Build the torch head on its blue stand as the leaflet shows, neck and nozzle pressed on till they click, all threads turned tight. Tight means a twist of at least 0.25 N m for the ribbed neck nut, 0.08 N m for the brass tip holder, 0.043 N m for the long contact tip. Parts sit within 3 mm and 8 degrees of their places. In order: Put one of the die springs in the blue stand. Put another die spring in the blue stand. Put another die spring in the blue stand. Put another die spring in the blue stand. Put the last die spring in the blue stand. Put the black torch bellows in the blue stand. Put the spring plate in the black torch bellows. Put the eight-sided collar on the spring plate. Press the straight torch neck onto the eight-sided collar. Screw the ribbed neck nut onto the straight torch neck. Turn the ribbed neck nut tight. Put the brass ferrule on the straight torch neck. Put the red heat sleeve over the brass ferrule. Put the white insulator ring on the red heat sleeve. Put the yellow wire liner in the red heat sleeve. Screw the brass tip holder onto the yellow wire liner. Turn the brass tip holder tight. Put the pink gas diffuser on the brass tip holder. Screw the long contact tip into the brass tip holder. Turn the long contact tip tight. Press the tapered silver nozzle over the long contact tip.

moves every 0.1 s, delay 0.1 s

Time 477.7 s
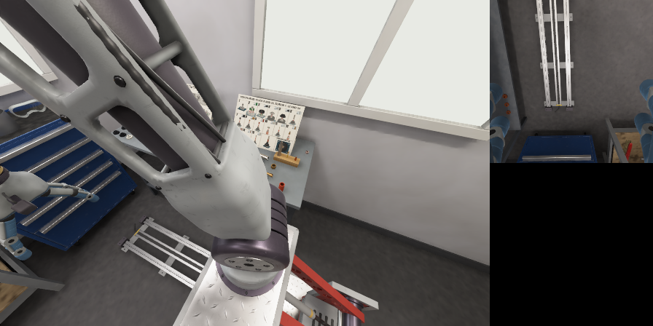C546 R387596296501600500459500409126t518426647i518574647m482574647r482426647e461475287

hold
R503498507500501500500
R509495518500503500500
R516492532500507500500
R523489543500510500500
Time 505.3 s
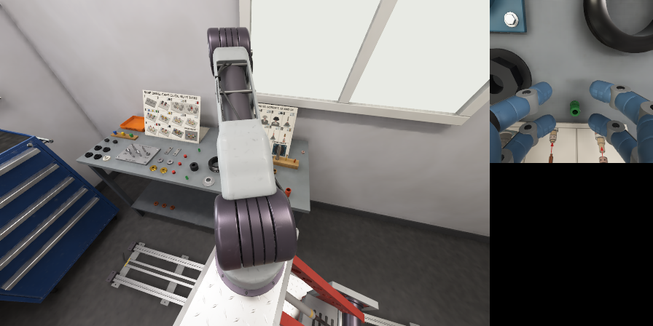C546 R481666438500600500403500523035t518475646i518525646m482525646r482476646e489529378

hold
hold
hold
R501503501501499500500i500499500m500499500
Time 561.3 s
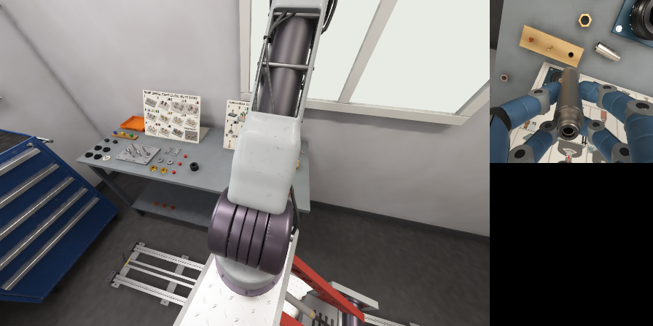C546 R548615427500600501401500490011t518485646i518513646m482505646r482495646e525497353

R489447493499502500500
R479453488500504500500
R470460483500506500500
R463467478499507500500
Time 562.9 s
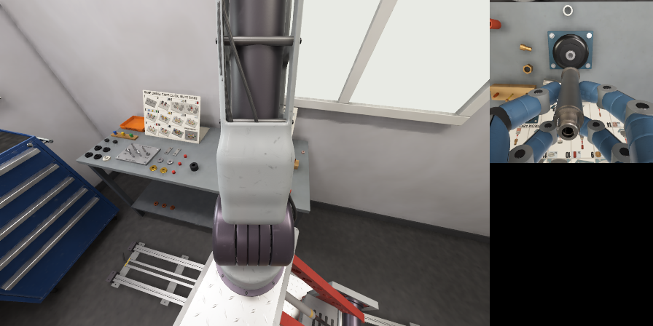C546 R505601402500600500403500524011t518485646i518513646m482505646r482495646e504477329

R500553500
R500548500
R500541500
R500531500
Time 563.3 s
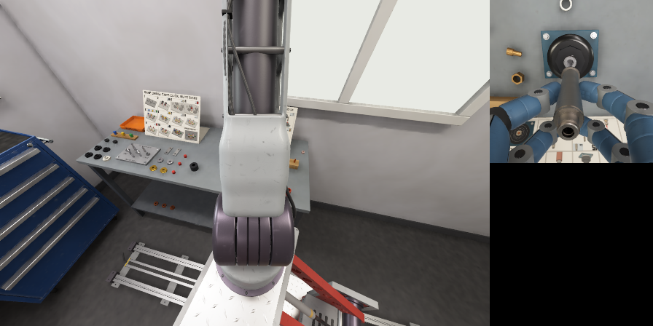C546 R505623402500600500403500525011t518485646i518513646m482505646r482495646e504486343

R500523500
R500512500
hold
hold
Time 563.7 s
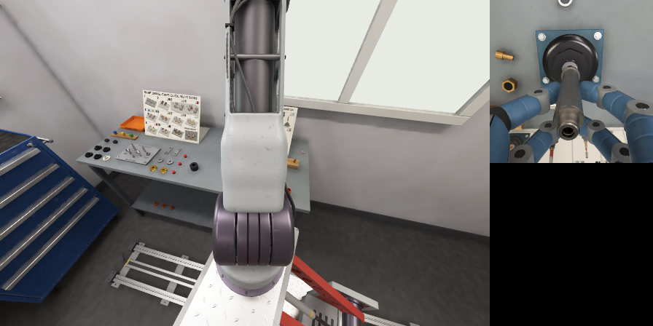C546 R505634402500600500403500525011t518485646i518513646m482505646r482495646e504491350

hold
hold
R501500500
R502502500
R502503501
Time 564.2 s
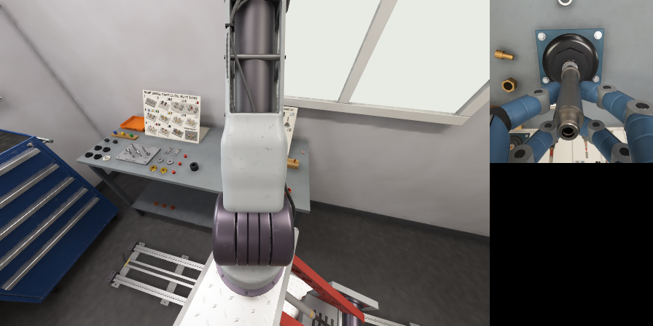C546 R505634402500600500403500525011t518485646i518513646m482505646r482495646e504491350

R500503500
R500504500
R500505500
R500505500
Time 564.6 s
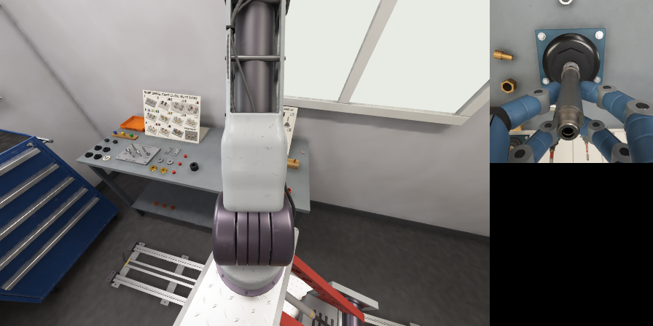C546 R506636402500600500403500525011t518485646i518513646m482505646r482495646e504492351

R500505500
R500505500
R500505500
R500504500
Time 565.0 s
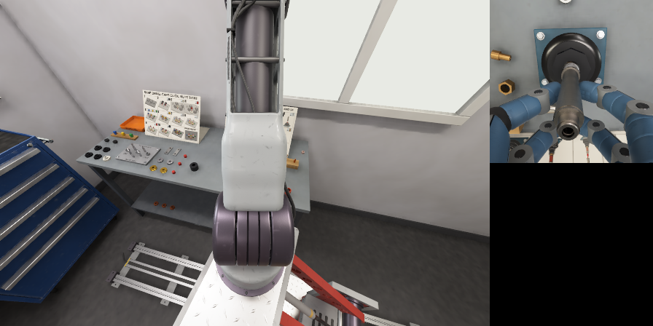C546 R506638402500600500403500525011t518485646i518513646m482505646r482495646e504493353

hold
Rt500519491i500474487
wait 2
R500503500t500525486i500466480m500464475r500536475
R500506500t500527485i500464478m500463473r500537472
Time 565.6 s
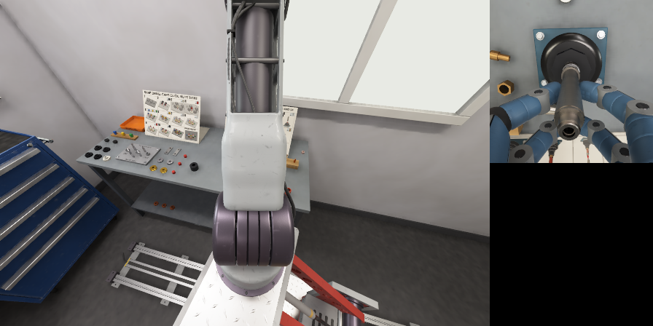C546 R506639402500600500403500525011t518486646i518513646m482505646r482495646e504494354

R500506500m500463473r500538472
R500503500i500463477
R500502500
R500503500
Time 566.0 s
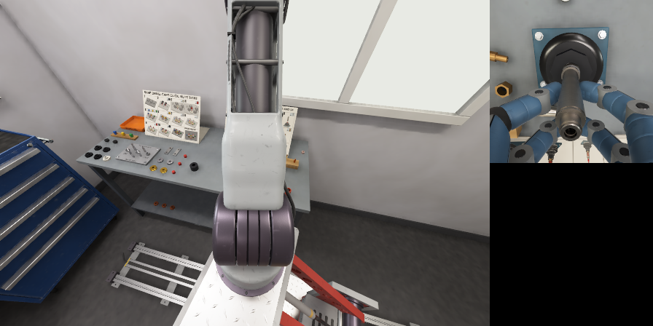C546 R506641402500600500403500525011t518486645i518513646m482505646r482496646e504496355

R500503500
R500503500
R500504500
R500505499
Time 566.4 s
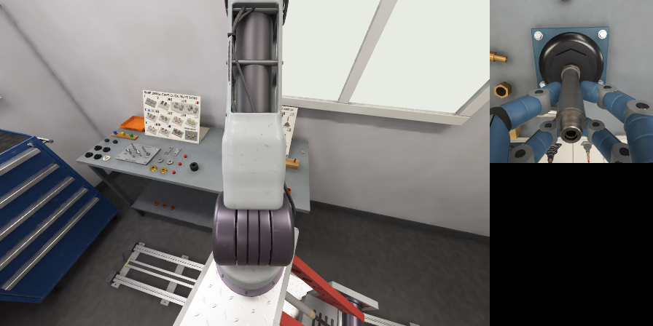C546 R506642402500600500403500525011t518487645i518513646m482505646r482496646e504496356

R500506499
R500506499
R500506499
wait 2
R500507499
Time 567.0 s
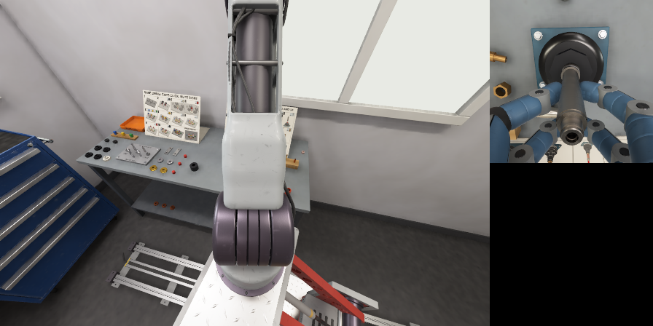C546 R506642402500600500403500525010t518487645i518513645m482505646r482496646e504497356

hold
R500507499
R500507499
hold
R500507499
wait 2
R500504499
R500501499
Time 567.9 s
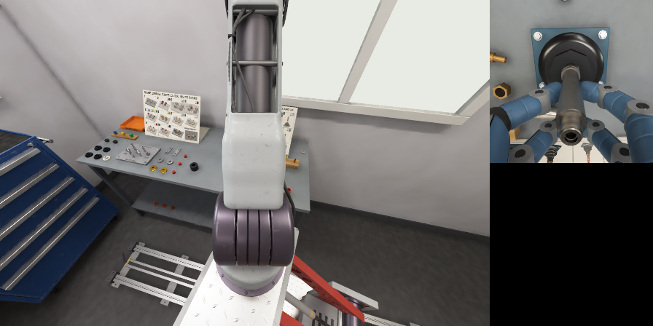C546 R506643402500600499403500525010t518487645i518513645m482505646r482496646e504497357

R500499499
R500498499
hold
hold
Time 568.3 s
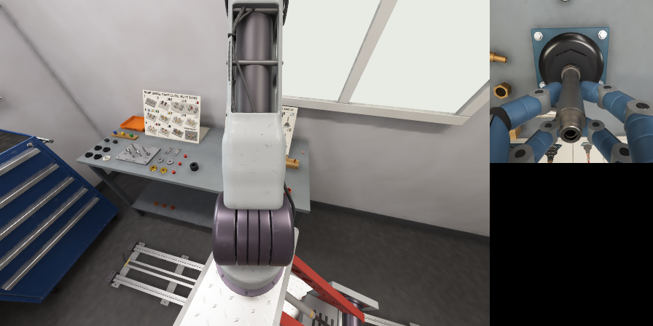C546 R506642402500600500403500525011t518487645i518513646m482505646r482496646e504496356

Rt500514494i500479491m500479489r500521488
R500500500500501500500t501500500i500499500m500499500r500501500
Rt500499500i500501500m500501500r500499500
R500500500500501500500
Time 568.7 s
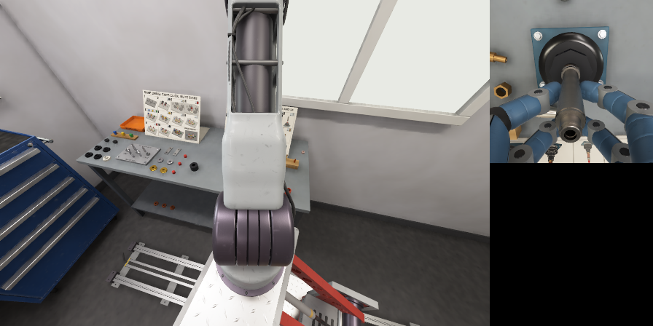C546 R506642402500600500403500525014t519485646i518515646m482506647r482494647e504496356

R500500500500501500500t500500499m500500499r500500499
R500500500500501500500t500500499i500500499m500500499
R500499500500501500500t500496500i500504500m500504500r500496500
R500496500t500490501i500509500m500511500r500489500
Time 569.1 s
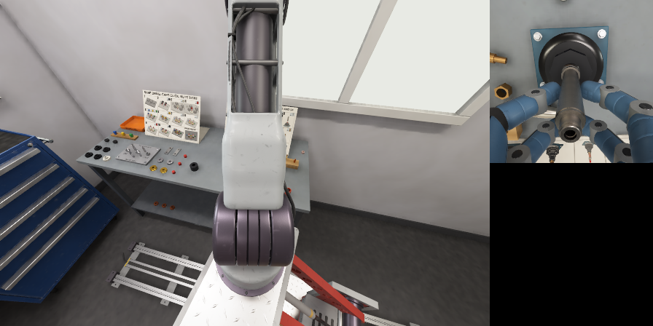C546 R506642402500600500404500527016t518483645i518516646m482508646r482493646e504496356

R500486499500499500500t500487501i500512500m500517500r500482500
R500475499500497500500t500487501i500512500m500518500r500481500
R499461500t500488500i500511500m500516500r500483500
R496453501500498500500i500508500m500511500r500488500
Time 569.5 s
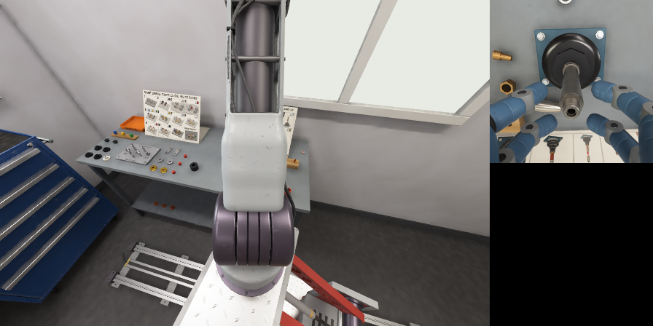C546 R506635402500600500403500525044t518468646i518529646m482526646r482474646e504493352

R483456501500493500500t500496500m500507500
R468469503500487500500t500500501i500502500r500497500
R456492504499481500500t500502500
R452512505499477500500
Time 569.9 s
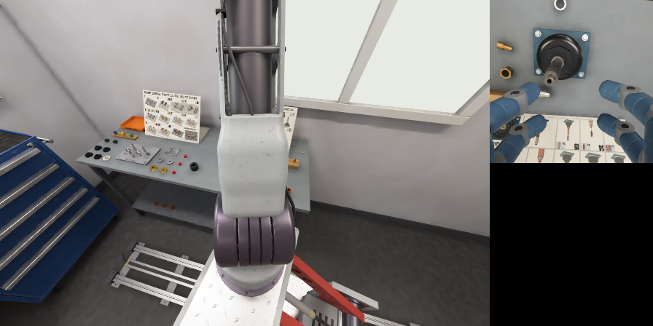C546 R497619403500600501401500512055t518463647i518534646m482534646r482466646e501484341

R450525505500473500500t500502500
R451528504500471500500
R452530504500470500500
R453530505500469500500
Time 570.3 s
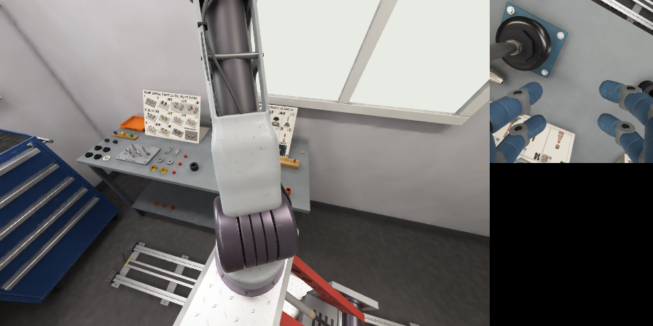C546 R473631405501600500406501467053t518466647i518534646m482534646r482466646e486492349

R453530504501468501500
R453530504501467501500
R453529504500468500500
R452529505500469500500
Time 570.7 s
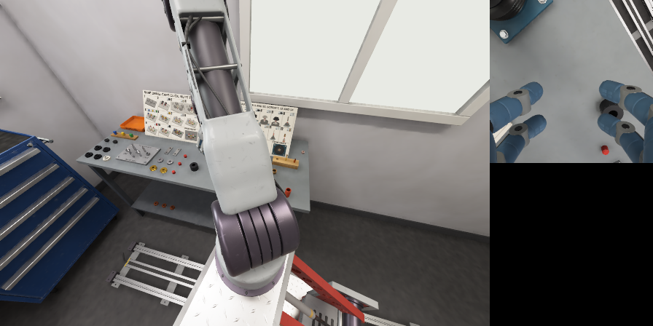C546 R456642407501600500427500432053t518466647i518535646m482534646r482466646e477500355

R452530504500471501500
R453530504500473501500
R457528504501477500500
R463525504501482500500
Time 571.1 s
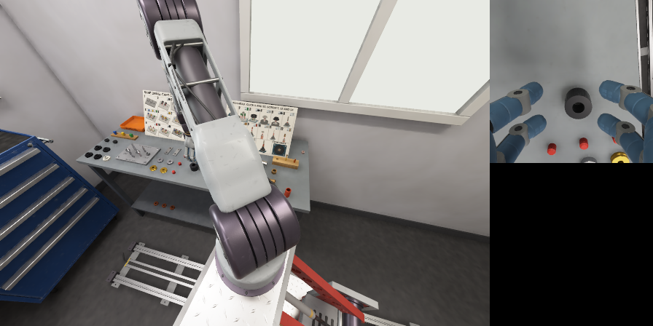C546 R434656409501600500464500407053t518466647i518534646m482534646r482466646e460515361

R474523502500487501500
R485521501500492501500
R494513501
hold
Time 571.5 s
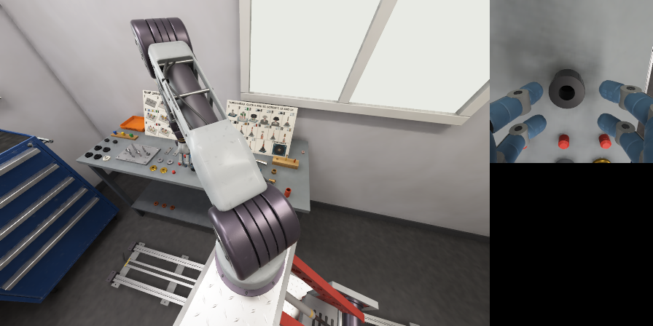C546 R427664410500600500477500403053t518466647i518535646m482534646r482466646e454523363

hold
R500499500500500500500
hold
R500500500t500502500i500499500m500499500r500502500
R501503501500499500500t500505500i500496500m500495500r500505500
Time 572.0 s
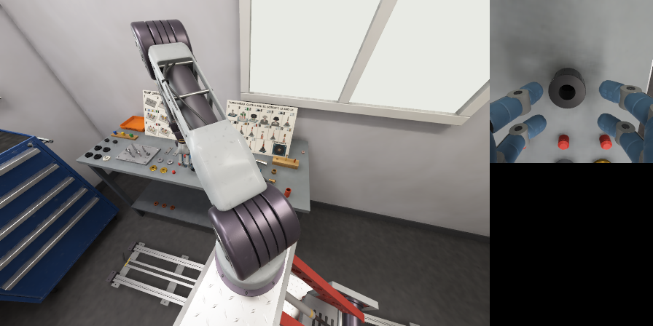C546 R427664410500600500477500403053t518466647i518535646m482534646r482466646e454523363

R502507502t500505500
R502510503500499500500t500505500i500496500m500496500r500505500
R502511502t500505500i500496500m500496500r500505500
R501511501t500505500i500496500m500496500r500505500
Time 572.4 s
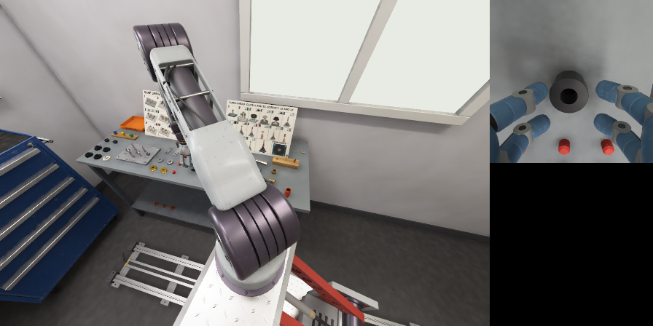C546 R427666410500600500478500402044t518471647i518531646m482530646r482470647e454525364

R501511500t500505500i500496500m500496500r500505500
R500509501t500505500i500496500m500496500r500505500
R500506501t500505500i500496500m500496500r500505500
R500503500t500499500i500496500m500496500r500505500
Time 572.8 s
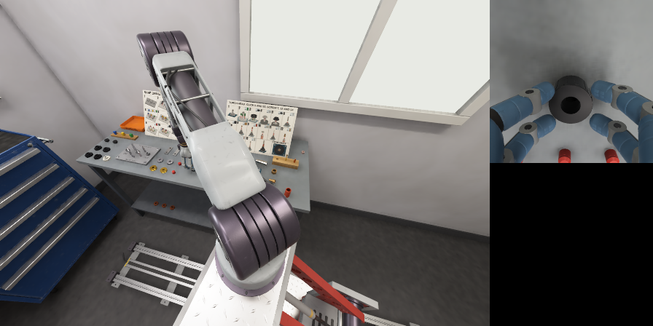C546 R428671411500600500478500402033t518478647i518526646m482526646r482476646e454528365

R500502499t500498500i500496500m500496500r500505500
R500501500500501500500t500505499i500496499m500496499r500505499
R500501500t500513496i500487496m500487496r500514495
Rt500518494i500478492m500478492r500523491
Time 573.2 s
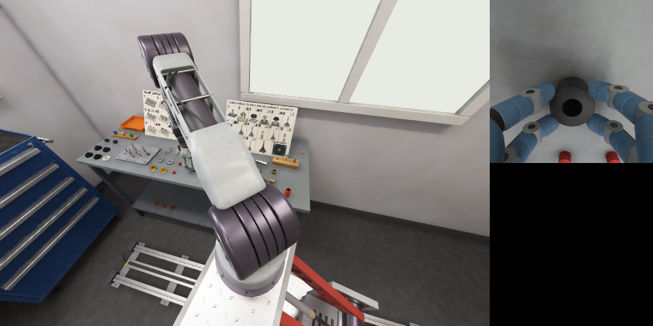C546 R428671411500600500478500403029t518478647i518523646m482523646r482479647e454529366

Rt500515494i500479492m500479492r500521491
Ri500479492
Ri500478492m500480492
R500499500m500479492r500520492
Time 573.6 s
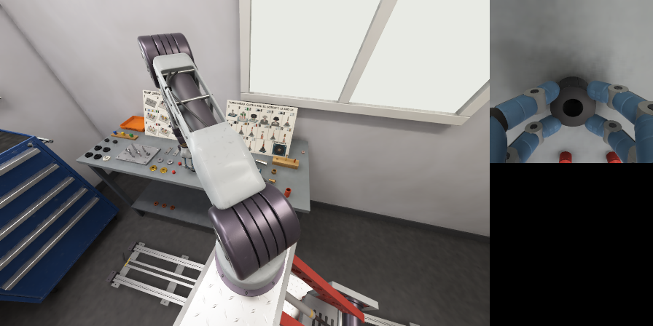C546 R428672411500600500477500403025t519482646i518523646m482521646r482482646e454529366

R503491500t499515494i500477491
R507480499r500521491
R519472497i500476491m500478491
R530468495t499516494r500522491
